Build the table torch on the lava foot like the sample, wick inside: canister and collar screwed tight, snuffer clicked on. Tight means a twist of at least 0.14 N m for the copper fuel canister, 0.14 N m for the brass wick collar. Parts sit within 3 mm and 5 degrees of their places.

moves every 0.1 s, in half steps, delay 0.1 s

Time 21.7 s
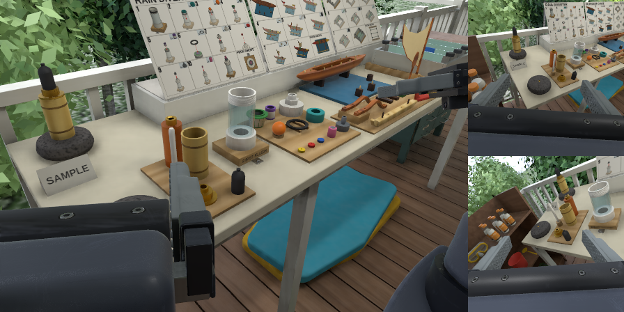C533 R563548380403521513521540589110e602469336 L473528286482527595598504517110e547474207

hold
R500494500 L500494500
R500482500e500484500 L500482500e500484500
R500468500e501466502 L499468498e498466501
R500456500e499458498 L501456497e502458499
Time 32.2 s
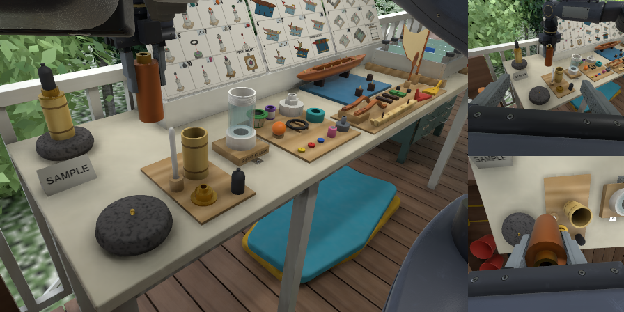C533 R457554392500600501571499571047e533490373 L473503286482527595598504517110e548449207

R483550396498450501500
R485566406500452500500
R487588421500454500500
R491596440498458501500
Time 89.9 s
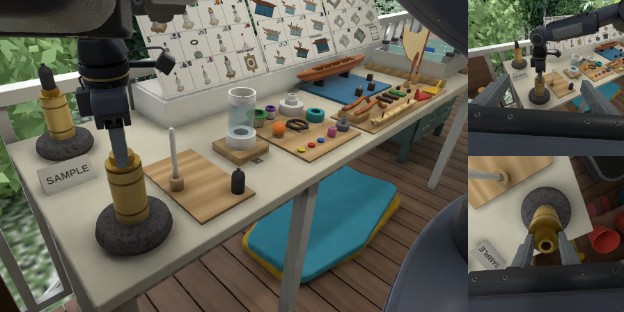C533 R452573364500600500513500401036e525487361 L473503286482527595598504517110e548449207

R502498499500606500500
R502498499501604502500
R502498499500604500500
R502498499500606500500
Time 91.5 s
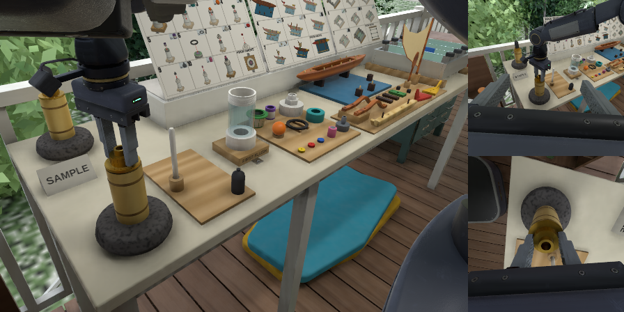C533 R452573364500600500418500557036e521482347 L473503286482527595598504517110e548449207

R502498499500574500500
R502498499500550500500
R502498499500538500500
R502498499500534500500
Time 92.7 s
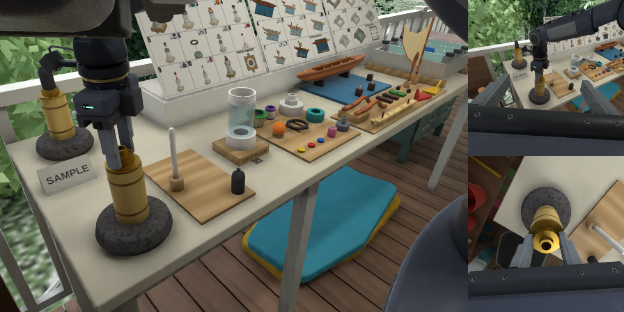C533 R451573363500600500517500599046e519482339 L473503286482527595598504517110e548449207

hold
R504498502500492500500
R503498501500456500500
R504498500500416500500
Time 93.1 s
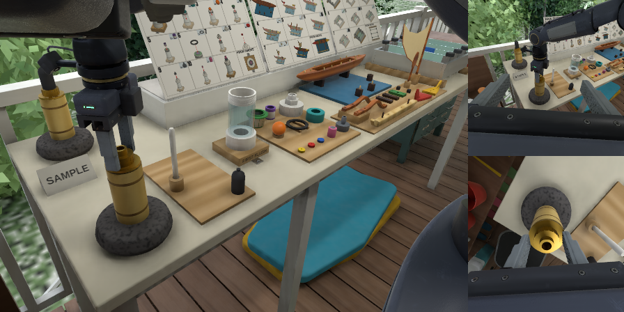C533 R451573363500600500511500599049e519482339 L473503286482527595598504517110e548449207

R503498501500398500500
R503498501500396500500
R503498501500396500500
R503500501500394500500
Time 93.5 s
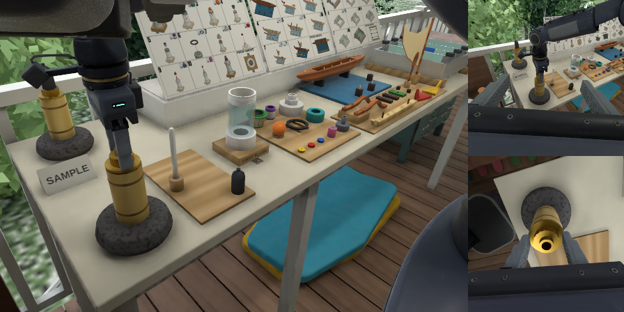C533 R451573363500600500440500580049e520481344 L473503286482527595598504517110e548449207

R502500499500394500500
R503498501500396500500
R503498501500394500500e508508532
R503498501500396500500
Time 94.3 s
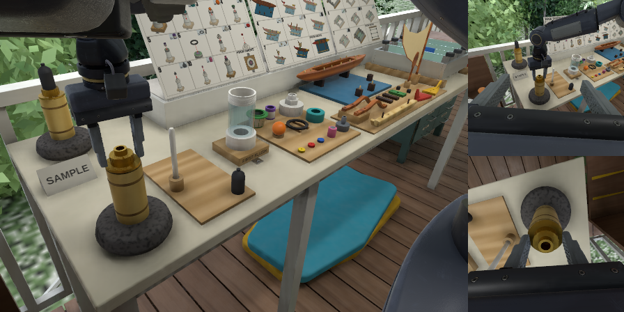C533 R452573363500600500421500439049e523484355 L473503286482527595598504517110e547449207

R503500501500394500500
R502500499500394500500
R502498499500394500500
R502498499500394500500
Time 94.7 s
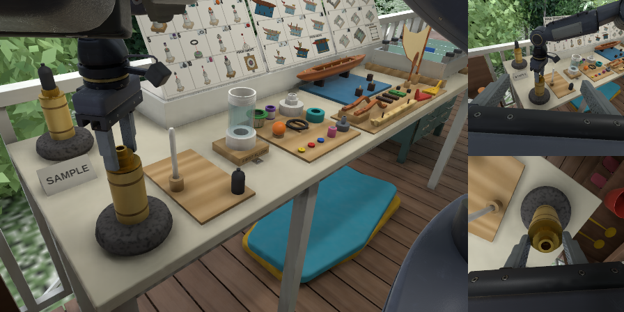C533 R451573363500600500497500400049e525486360 L473503286482527595598504517110e547449207

R503498501500394500500
R503498501500394500500
R503500501500396500500
R502500499500394500500e503518520
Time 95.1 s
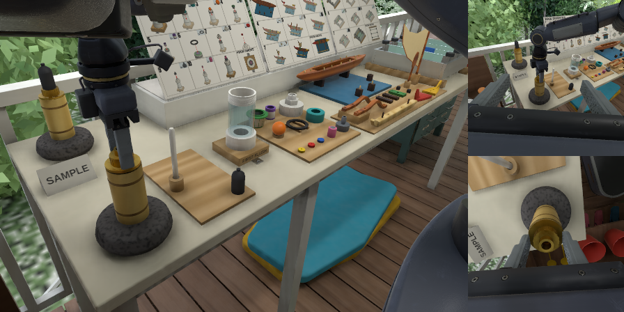C533 R452573364500600499569499427049e526489363 L473503286482527595598504517110e547449207

R502500499500394500500
R502498499501396502500
R503498501501396502500
R502498499500394500500
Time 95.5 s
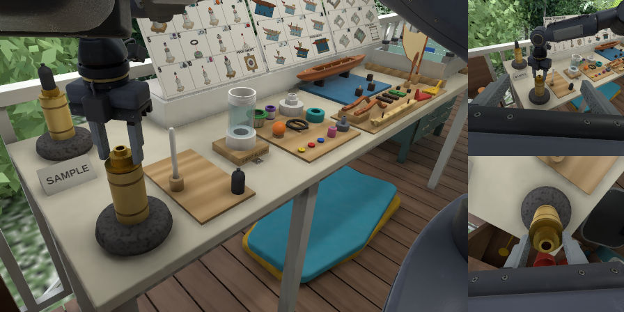C533 R451573363500600500599500488049e526491366 L473503286482527595598504517110e547449207

R502498499500392500500
R503498501500394500500
R504500500500394500500
R502500499500396500500e502522515
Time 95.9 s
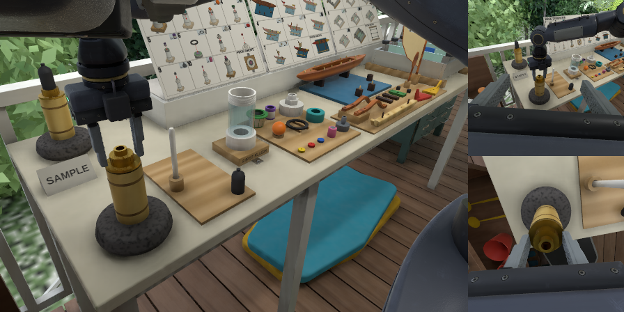C533 R452573363500600500578500562049e527494369 L473503286482527595598504517110e547449207

R502498499500394500500
R503498501500404500500
R503498501500438500500
hold
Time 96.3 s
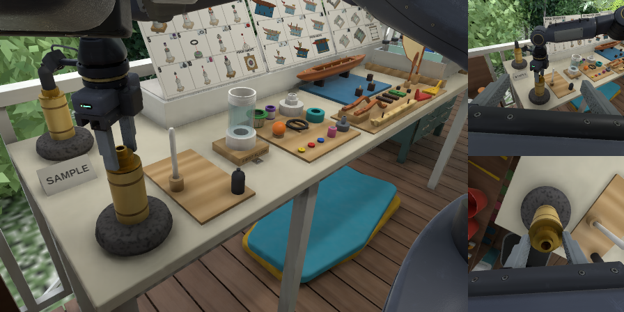C533 R452573364501600500517500599049e527497371 L473503286482527595598504517110e548449207

hold
R502498499501500502460
R502498499501500502460
R502498499500500500460
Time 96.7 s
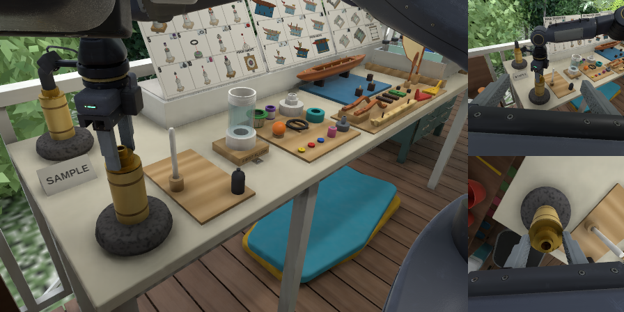C533 R451573363500600500513500599049e528497372 L473503286482527595598504517110e548449207

hold
R503500498500500500460
R503500498500500500490
R502500499500500500490
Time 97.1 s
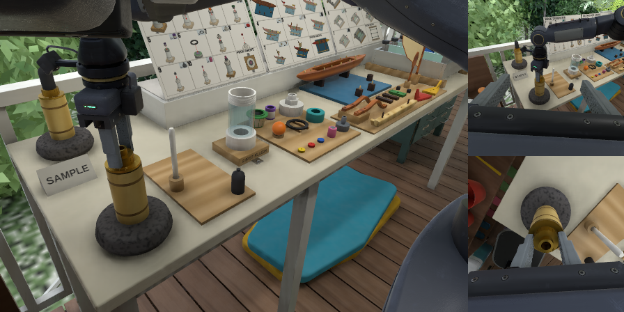C533 R451573364500600500513500599037e528497372 L473503286482527595598504517110e548449207

R502500499500500500490
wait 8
R502500499498546501500
R503500498498590501500
R503500498500608500500
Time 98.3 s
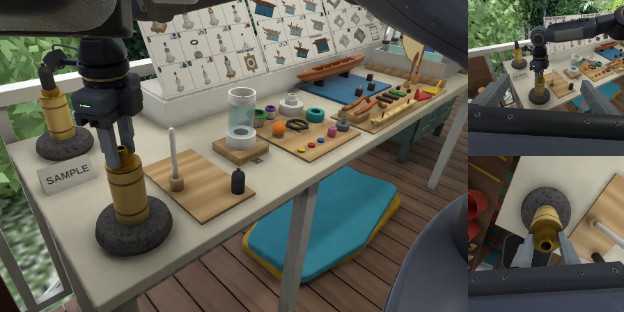C533 R451573364500600500535500594037e527497371 L473503286482527595598504517110e547449207

R503500498500606500500
R503500498500606500500
R503500498500610500500e498492492
R503500498500610500500
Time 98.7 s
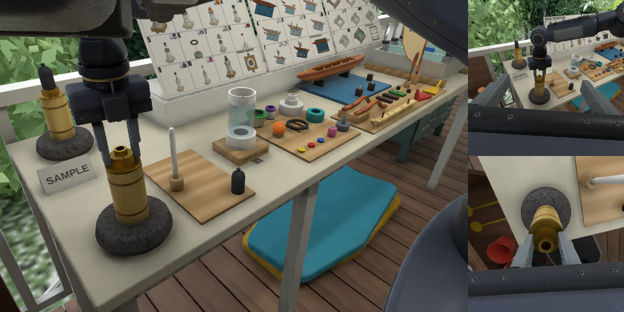C533 R452573364500600500591500541036e527493368 L473503286482527595598504517110e548449207

R502500499500610500500
R502500499500610500500
R502500499500608500500
R502500499500608500500
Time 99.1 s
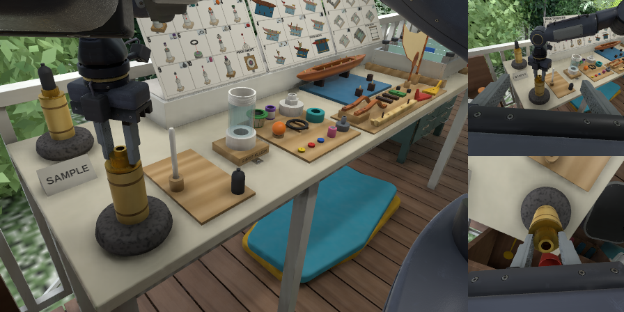C533 R452573364500600500592500462036e526491366 L473503286482527595598504517110e547449207

R502500499500610500500
R502500499500606500500
R502500499500608500500
R502500499500608500500
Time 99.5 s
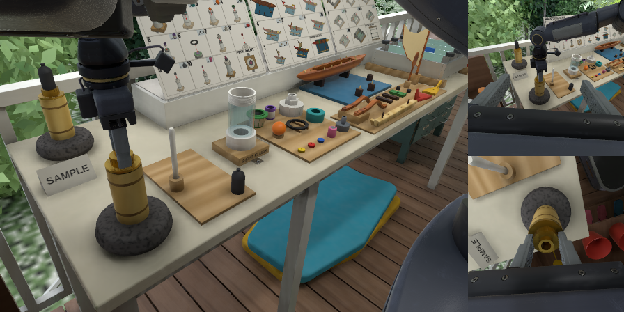C533 R452573364500600500536500407036e525488362 L473503286482527595598504517110e547449207

R502500499500608500500e496494486
R502500499500610500500
R502500499500610500500
R502500499500610500500
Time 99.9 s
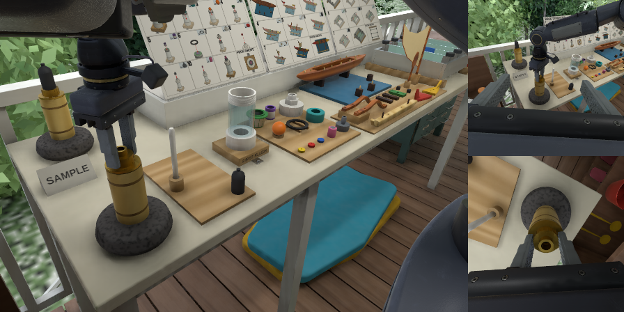C533 R452573363500600500458500409036e524486359 L473503286482527595598504517110e547449207

R502500499500610500500
R502500499500608500500
R502500499500604500500
R502498499500578500500
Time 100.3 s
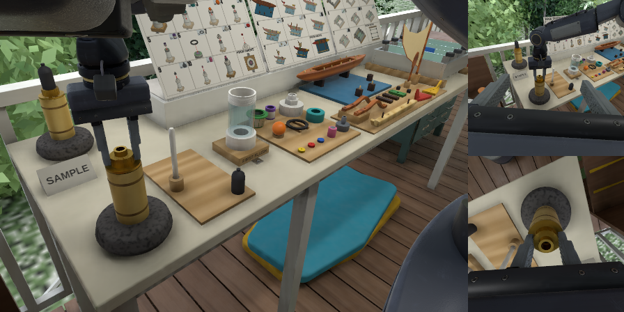C533 R452574363500600500405500469036e523484354 L473503286482527595598504517110e547449207

R503498501500550500500
R503498501500538500500
R503498501500536500500
R503498501500536500500
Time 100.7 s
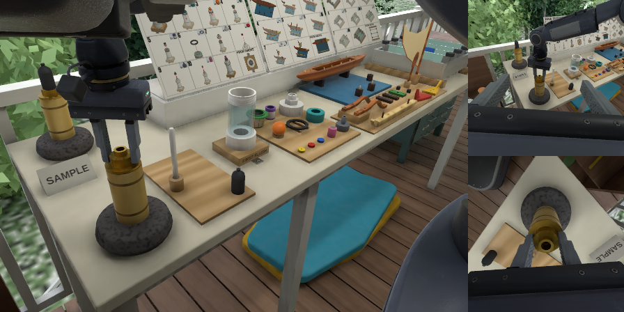C533 R452574363500600500400500508036e522483351 L473503286482527595598504517110e547449207

R502498499500540500500
R502498499500564500500
R502500499500592500500e495500484
R503500501500606500500
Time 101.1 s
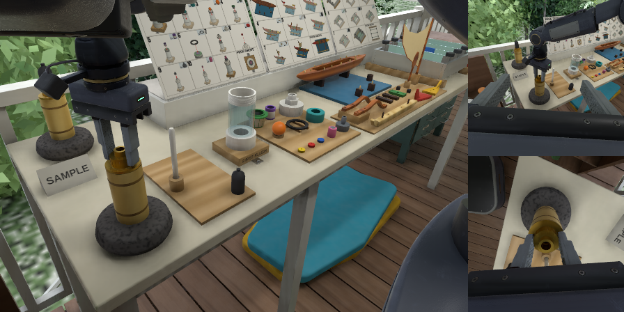C533 R451574363500600500412500548036e521482348 L473503286482527595598504517110e547449207

R503500501500604500500
R503500501500594500500
R504500500500582500500
R503498498500564500500
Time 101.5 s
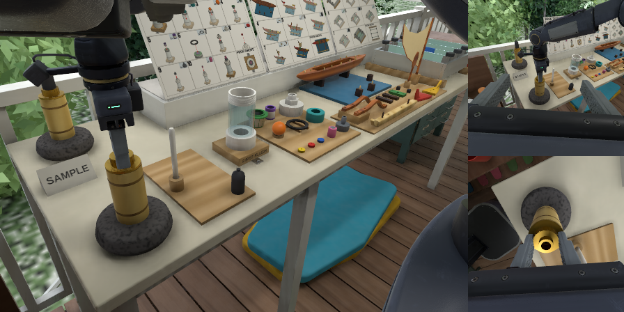C533 R451574364500600500467500594036e520482344 L473503286482527595598504517110e548449207

R503498498500548500500
R503498498500532500500
R503498498500516500500
R503498498500508500500
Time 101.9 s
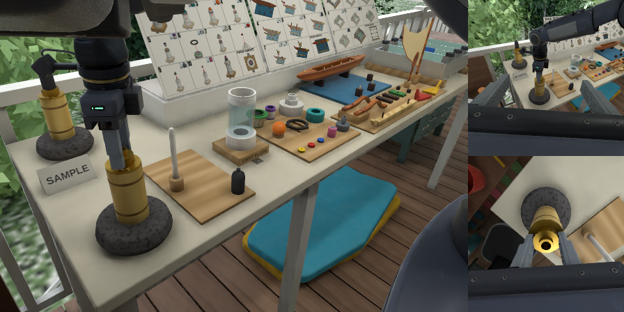C533 R451574364500600500497500600036e519481341 L473503286482527595598504517110e548449207

R503498501500498500500
hold
hold
hold
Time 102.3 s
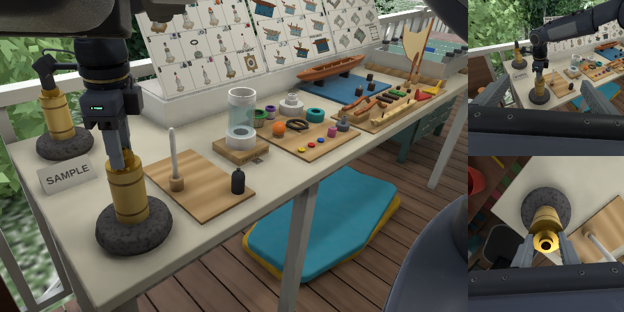C533 R451574364500600500498500600036e519482341 L473503286482527595598504517110e548449207

hold
R502498499500506500500
R502498499500512500500
R502498499500510500500
hold
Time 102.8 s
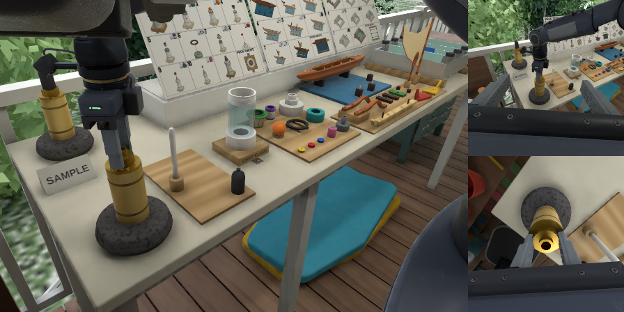C533 R451574364500600500503500600036e519482341 L473503286482527595598504517110e548449207

hold
R503498501500502500515
hold
hold
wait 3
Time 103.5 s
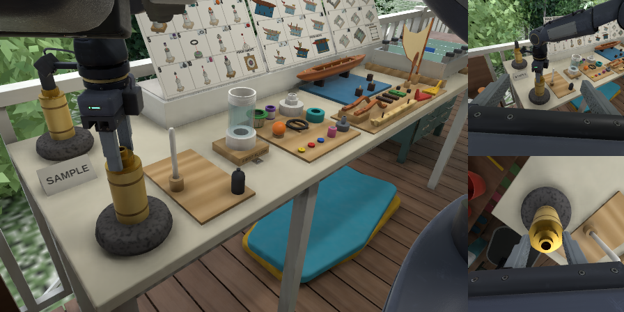C533 R451574364500600500504500600051e519482341 L473503286482527595598504517110e548449207

hold
hold
R502470499
R504442500501502502497
R511432510502504508507
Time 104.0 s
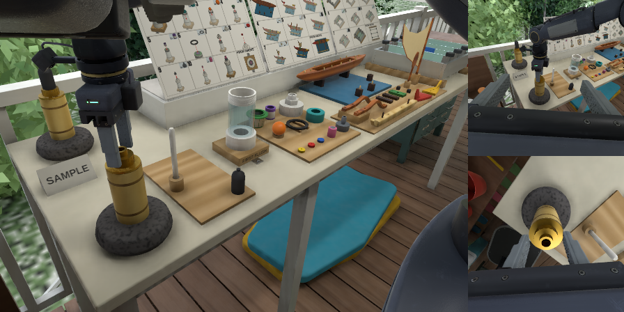C533 R451570364500600500504500600051e519481340 L473503286482527595598504517110e548449207

R518442522504506514490
R531466547506512525500
R544492564508518532486
R550510570509520537500e556450508
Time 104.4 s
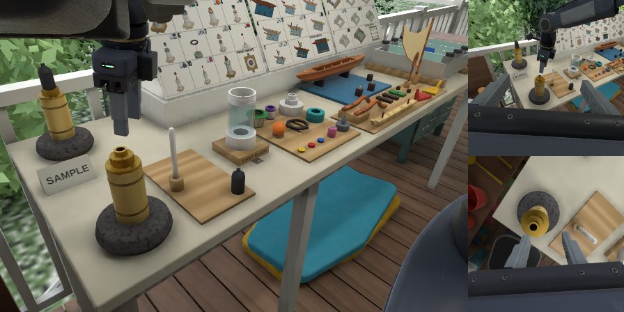C533 R456560371486599504511497599048e528470341 L473503286482527595598504517110e548449207

R548518571506520541500e552460515
R546522570506520541500e551474541
R547528572505518539500
R535528556504514530500
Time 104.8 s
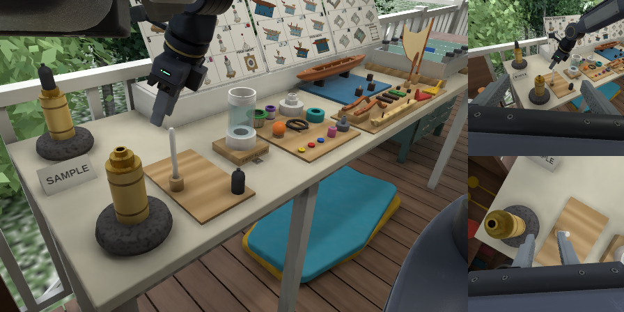C533 R467566388457589514528498596034e543461350 L473503286482527595598504517110e547449207

R522522540503510520500
R510510520502504511500
hold
R501498497
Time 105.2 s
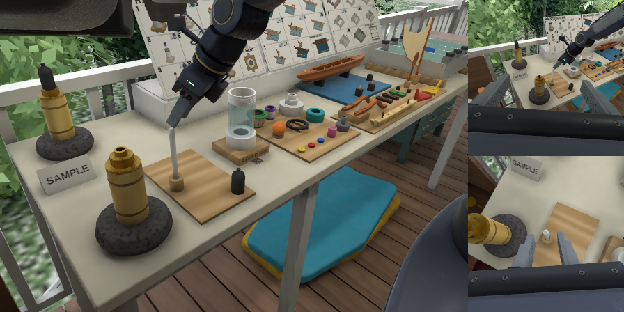C533 R470569393449584518533500595034e547462357 L473503286482527595598504517110e547449207

hold
hold
hold
R489524505
R476546507
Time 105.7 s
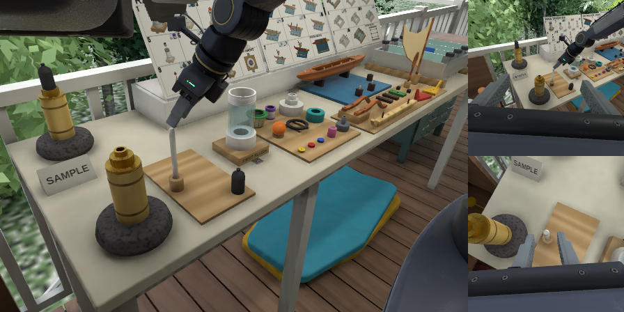C533 R470569393449584518533500595034e547462357 L473503286482527595598504517110e547449207

R475548509
R481532507
R492516502
hold
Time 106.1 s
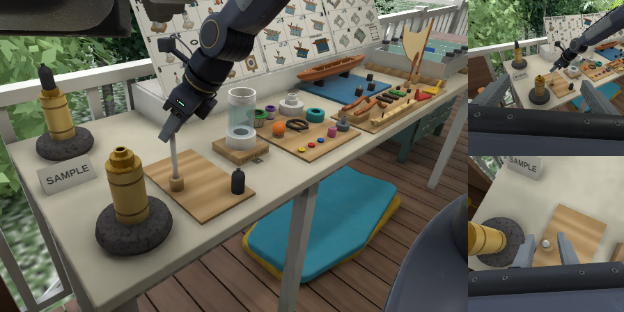C533 R465578395450585518533500595034e541469361 L473503286482527595598504517110e547449207

R502498499
R502498499498500501466
hold
hold
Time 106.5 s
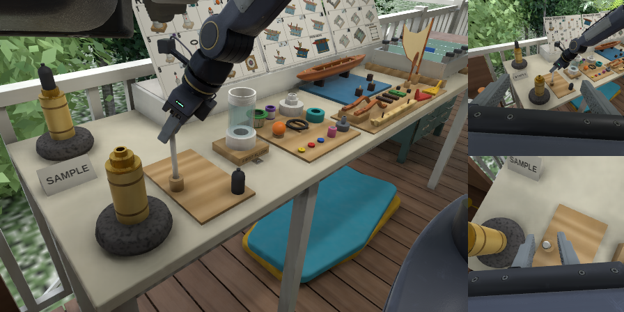C533 R465579395449584517533501595034e541470362 L473503286482527595598504517110e548449207

hold
hold
hold
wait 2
R503464501
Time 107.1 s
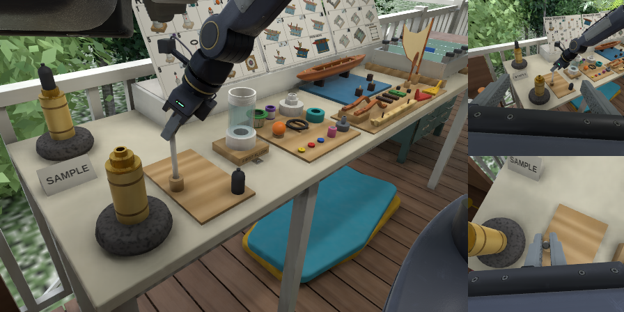C533 R465579395449584517533501595011e541470362 L473503286482527595598504517110e547449207

R502428499
R496404486502494499500
R488394472502484499500
R479392454499476498500
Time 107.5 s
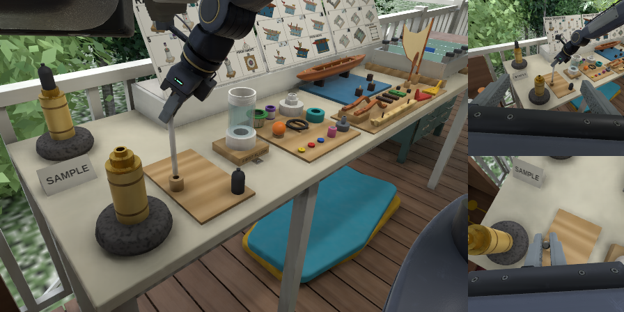C533 R465566394449584516531500595011e545463356 L473503286482527595598504517110e548449207

R472400440499472498500e532470476
R467406427500468500500
R462408420500466500500
R460422416500470500500
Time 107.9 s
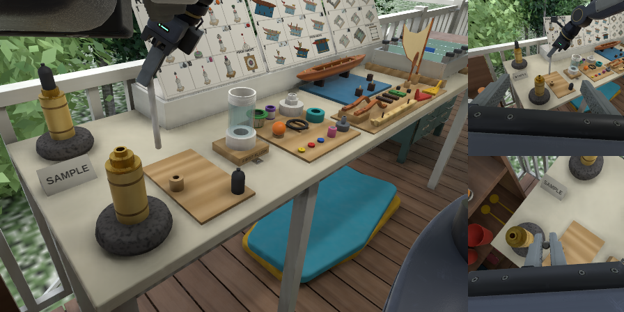C533 R458544382447585506511500599011e552456350 L473503286482527595598504517110e547449207

R461438418499474503500
R472476440499480503500
R483506461498488501500
R494512483500494500500
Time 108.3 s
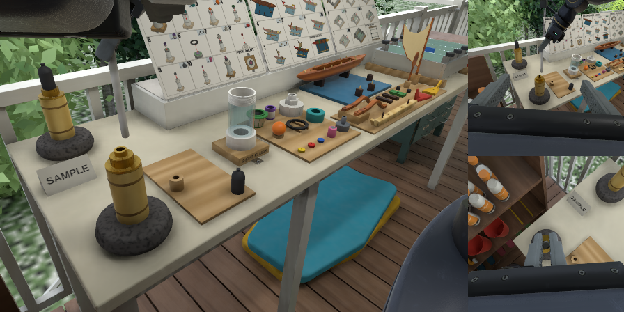C533 R450532366446584495492500600011e551454346 L473503286482527595598504517110e547449207

R500502493
hold
hold
R503500501
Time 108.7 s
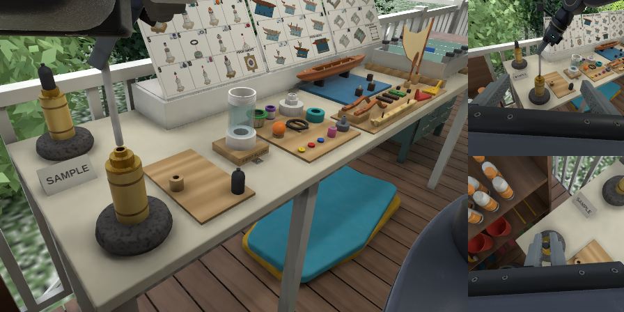C533 R449533363447584494489500599011e550455345 L473503286482527595598504517110e547449207

R501504502
R500508500
R502508499
R502508499
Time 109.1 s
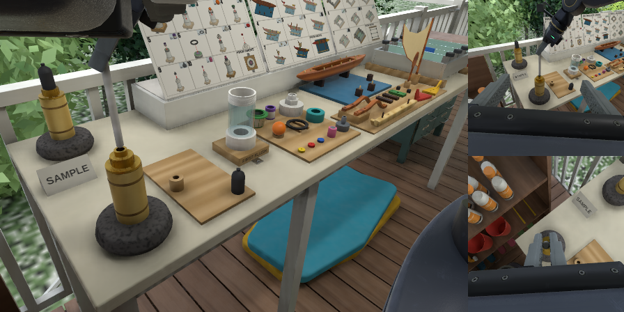C533 R449534363447584494489500599011e550455346 L473503286482527595598504517110e547449207

R502510499
R502510499
hold
hold
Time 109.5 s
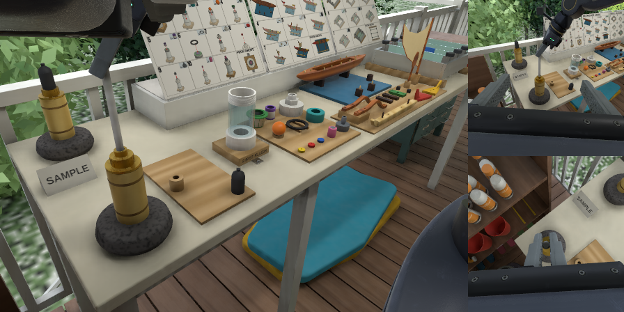C533 R449537363447584494489500599011e549456346 L473503286482527595598504517110e547449207

hold
R503528501
R503558501
R503578501
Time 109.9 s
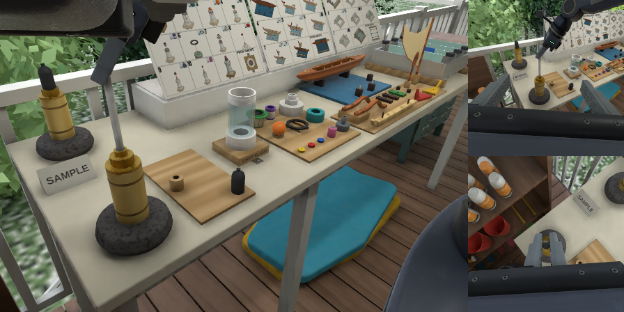C533 R449541363447585494489500599011e548456346 L473503286482527595598504517110e547449207

R502580499
R502580499
R502578499
R502558499
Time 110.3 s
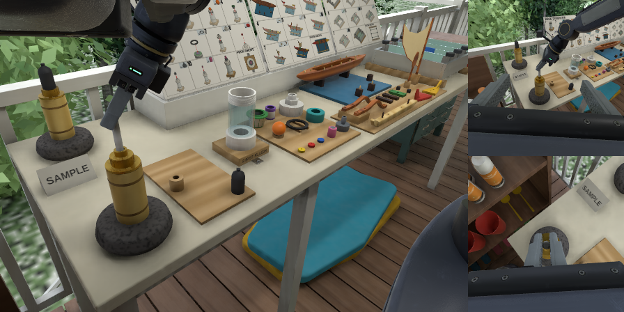C533 R449559363447584494489500599011e542462350 L473503286482527595598504517110e547449207

R503540501
R504520500
R502506499500500500518
R502498499
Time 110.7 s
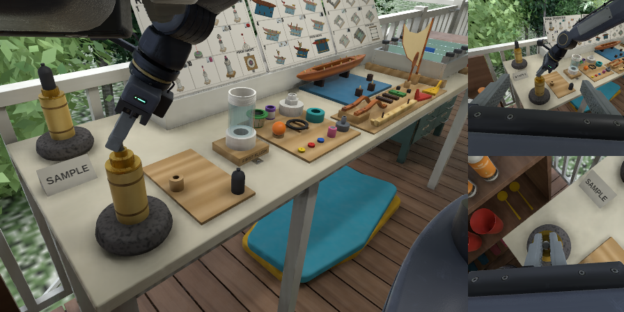C533 R449567363447584494489500599011e538466353 L473503286482527595598504517110e548449207

hold
hold
hold
hold
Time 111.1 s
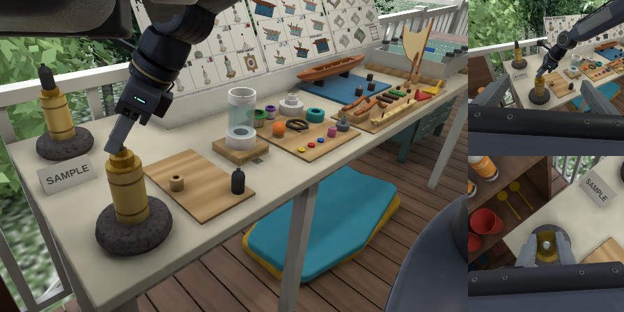C533 R449567363447584494489500599029e538466353 L473503286482527595598504517110e547449207

hold
hold
hold
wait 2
R502468499
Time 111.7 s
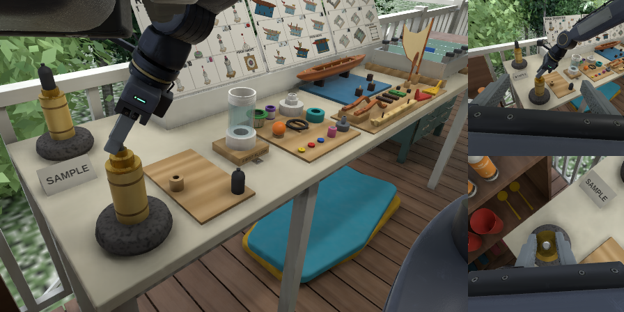C533 R449566363447584494489500599029e538466353 L473503286482527595598504517110e547449207

R504440500500500500504
R515438505500504500500e532470492
R531462512500508500506e534476498
R560498524499514498500
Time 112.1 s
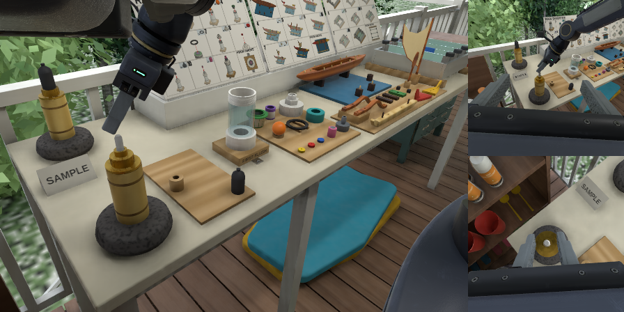C533 R452556364447584496492500600035e545460351 L473503286482527595598504517110e547449207

R586530536498520497507
R598548541500524496500
R599558542500528496507
R601564541500530496500
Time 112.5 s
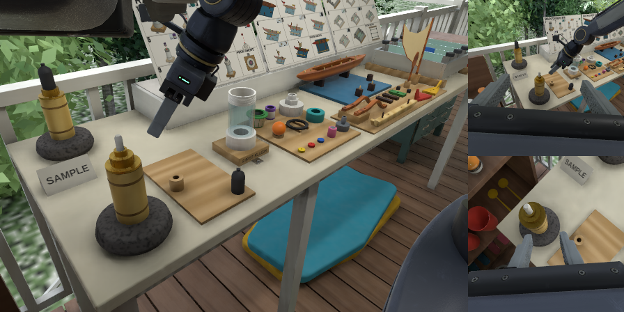C533 R468563371448586503506501600048e551457352 L473503286482527595598504517110e547449207

R596564542501532497500
R595564540502530499500
R595568540500530500500
R593570541500530500500
